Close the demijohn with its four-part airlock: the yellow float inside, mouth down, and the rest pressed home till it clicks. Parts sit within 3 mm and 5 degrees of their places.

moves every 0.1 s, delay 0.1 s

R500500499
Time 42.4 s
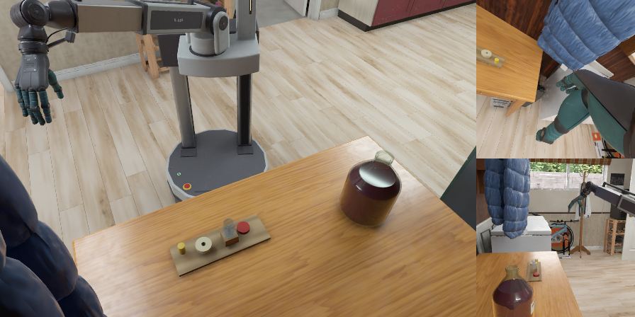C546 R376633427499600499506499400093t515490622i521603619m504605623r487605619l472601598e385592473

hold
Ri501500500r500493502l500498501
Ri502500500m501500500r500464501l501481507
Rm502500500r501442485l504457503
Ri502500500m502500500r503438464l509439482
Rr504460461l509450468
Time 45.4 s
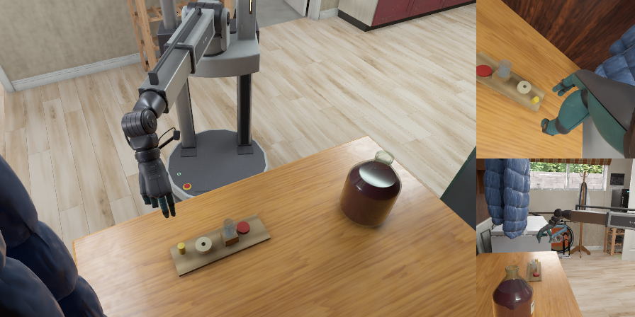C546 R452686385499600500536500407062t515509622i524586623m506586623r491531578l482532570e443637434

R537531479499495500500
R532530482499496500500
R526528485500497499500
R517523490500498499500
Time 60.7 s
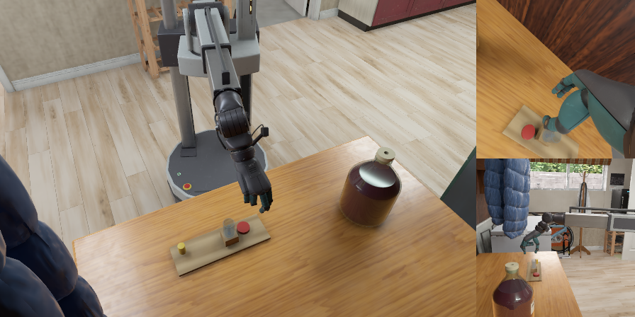C546 R511685387500600500547499412050t515515622i524580623m507580622r491531578l482532570e493635435

R459520489
R467520491
R477517494
R487514497
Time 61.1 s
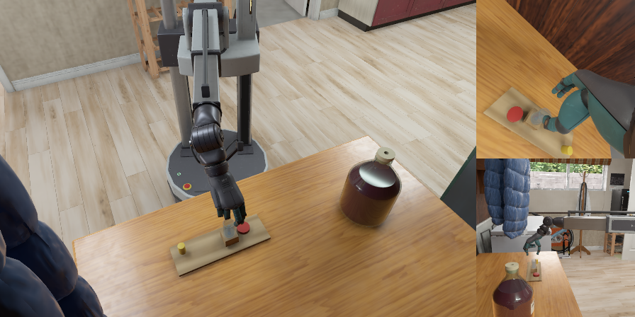C546 R495694383500600500547500411050t515515622i524580623m507580622r491531578l482532570e478643431

R493510499
R497506499
R499503499
hold
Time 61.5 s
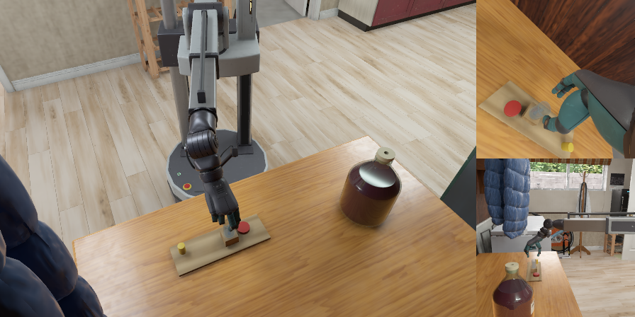C546 R493698382500600500546500411050t515515622i524580623m507580622r491531578l482532570e475647430

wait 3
R500500500
hold
R500500500
R500500500
hold
hold
R499509500t500503500i500496500m500497500
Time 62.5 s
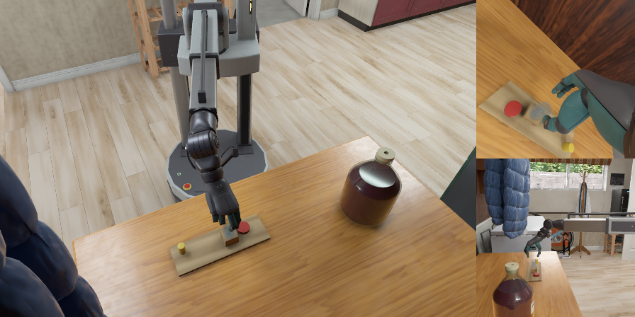C546 R493698382500600500546500411050t515515622i524580623m507580622r491531578l482532570e475647430

R498519500t500504500i500495500m500496500
R498524500i500495500m500496500
R499523500i500496500m500496500
R499520500i500496500m500496500
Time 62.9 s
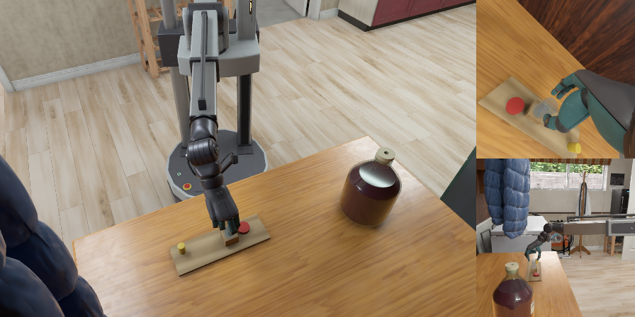C546 R493706382500600500546500411042t515518622i524576623m507576622r491531578l482532570e475653430

R499514500t500501500i500496500m500496500
R499507500t500503500i500496500m500496500
Rt500504500i500496500m500496500
Rt500505500i500496500m500496500
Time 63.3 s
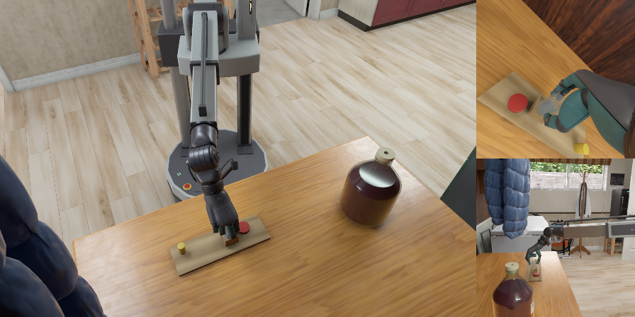C546 R493711383500600500546500411036t515520622i524571623m507571622r491531578l482532570e475659430

Rt500505500i500496500m500496500
Rt499500500i500499500m500496500
Ri500501500m500496501
Rm500496501
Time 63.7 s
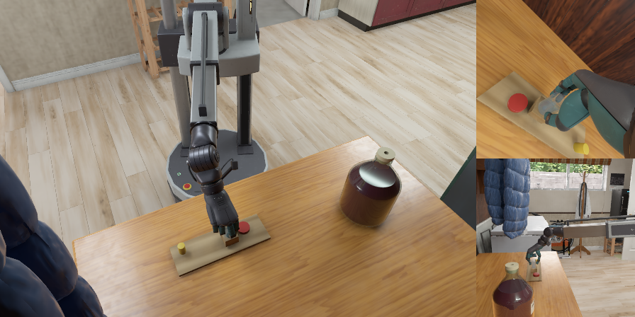C546 R493711383500600500546500411031t515522622i524569623m507567623r491531578l482532570e475659430

Rt500505499i500498500m499500500
Rt501510498i500495499m500499498r500499497l501500498
Rr500499496l501499496
Rm500497498r500499496
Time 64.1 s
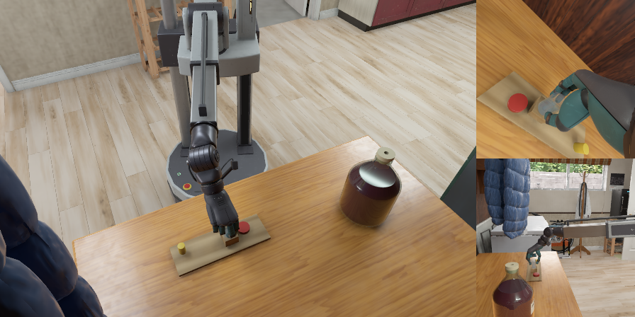C546 R493711383500600500546500411029t515523622i524569623m506567623r491531577l482532569e475659430

Rt501508498i499495499m500496499r500499496l501499496
Rt501510498m500495499r500499496l502500496
Rr500499496
Rr500499496l501500496
R500499499r500499496l500499496
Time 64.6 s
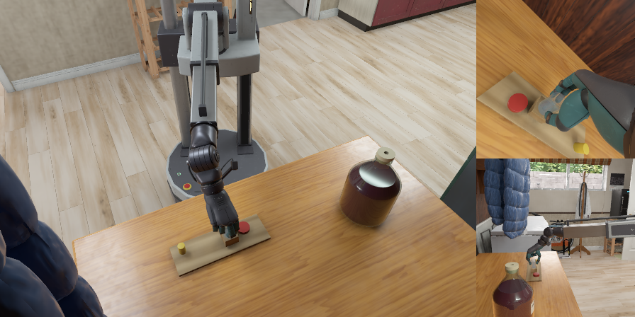C546 R493711383500600500546500411028t515524622i524568623m507566623r492529572l484531563e475659430

R500490499
R500481500r500499496l500500497
R499476500r500499496
R500474500
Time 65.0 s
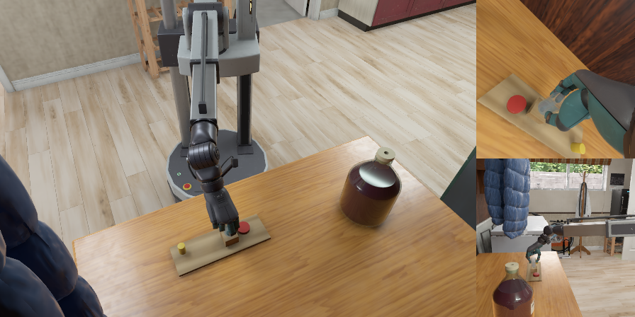C546 R493707383499600500546500411028t515524622i524568623m507566623r492528569l483530559e475655430

R507476502t501509498i499494499r500500497l501500499
R516477504
R526476507
R535473509
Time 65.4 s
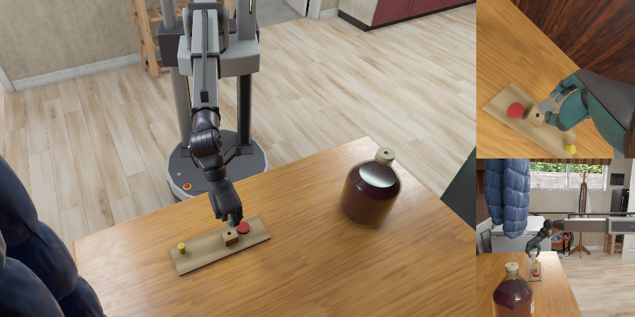C546 R496696384500600500546500411028t515524622i524568623m507566623r492528566l484531557e478646431

R541472510
R542472511t501511497m499495498r500501498
R542474511t501512497i499493499m499494498
R543473511501499499500t502514497
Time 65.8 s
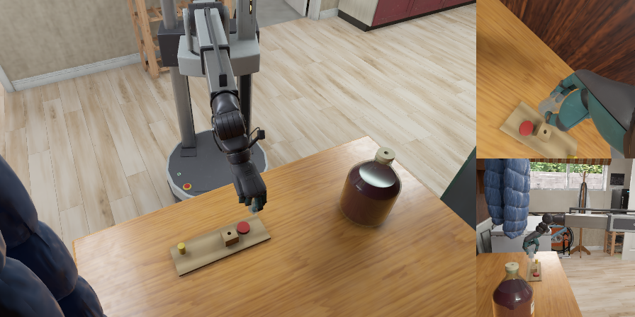C546 R513684388499600499546500411028t515524622i524568623m507566623r492528565l484531557e493636436

R543473511i499492499r500501498
R542473511
R542473512t501513496
R543473511
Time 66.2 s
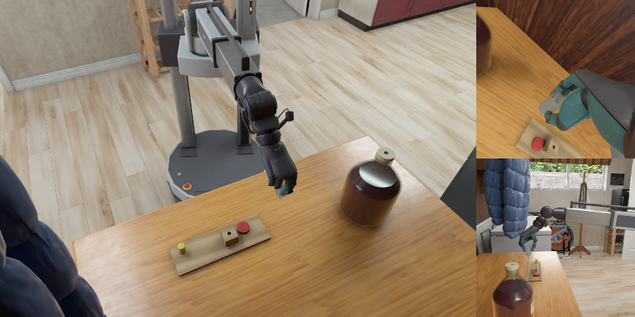C546 R532673394500600500547500412028t515524622i524568623m506566623r492529565l484531556e509626440

R543473511500499500500
R542473511
R542473511
R543475512
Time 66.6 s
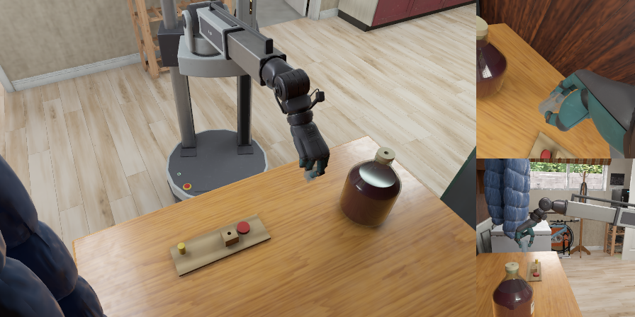C546 R552661399499600500548500412028t515524622i524568623m506566623r493529564l484531556e525615444

R544476512
R545478512
R546481512
R547484512
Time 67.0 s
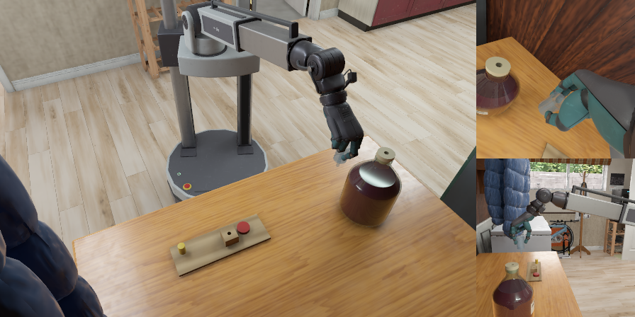C546 R571650405500600500548500412028t515524622i524568623m506566623r493529564l484531556e543606448

R547489512500499500500
R546493512
R540497511
R532500509t500511498
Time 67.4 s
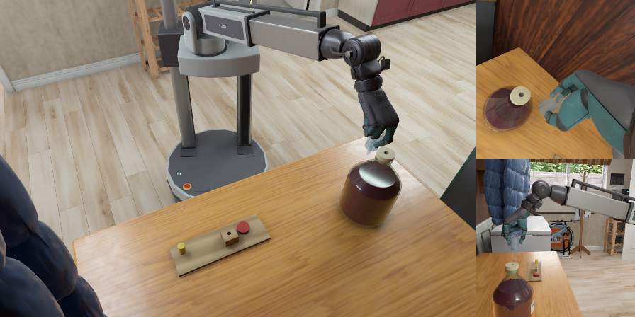C546 R592645410499600500548501412028t515524622i524568623m506566623r493529564l484531556e562601452

R523502506t500510498i499493499m500495498
R515502504t500508498i499494499m500496498
R508501502t501509498i499495499
R504501501500499499500
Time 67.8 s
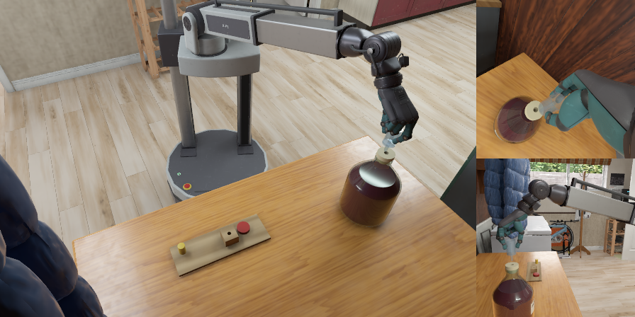C546 R604646414499600500548500412028t514524622i524568623m506566622r493529564l484531556e572602454

hold
hold
hold
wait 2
R498499499
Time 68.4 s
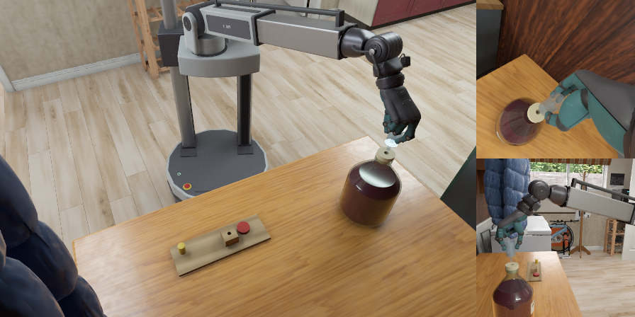C546 R605646414500600500549500413028t514523622i524568623m506566622r493529564l484531556e572602455

hold
hold
hold
R499501500
R499502500
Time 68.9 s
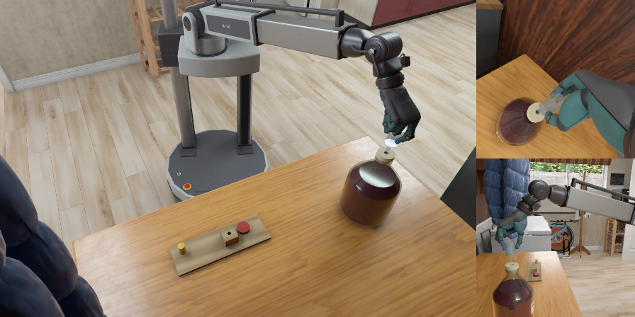C546 R605646414500600500549500413028t514523622i524568623m506566622r493529564l484531556e572602455

R499503500
R499504501501500500500
R499504501
R499504500
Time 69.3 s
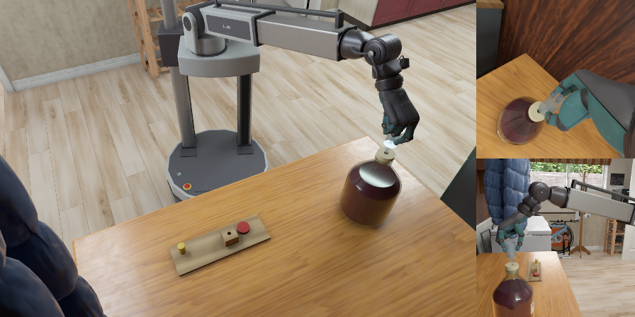C546 R605648414500600501549501413028t514523622i524568623m506566622r493529564l484531556e572603455

R499504499
R499505499
R499505500
R499505500
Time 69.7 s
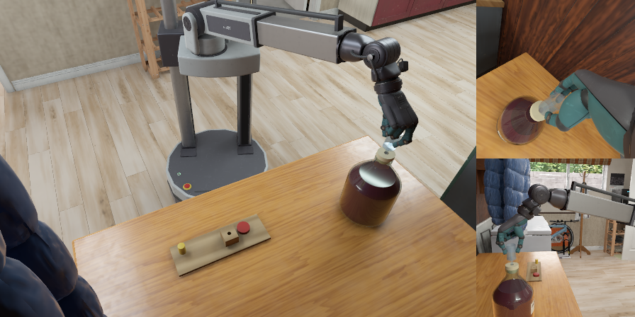C546 R605650414500600501549501413028t515523622i524568623m506566622r493529564l484531556e572605455

R499504500
R499504499
R499505499m501497500
R499505499
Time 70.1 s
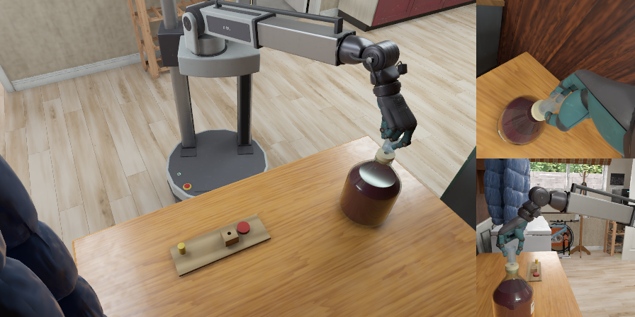C546 R605652414500600501549501413028t515523622i524568623m506566622r493529564l484531556e572607455

R499505500
R499505500
R499503500
R499501499
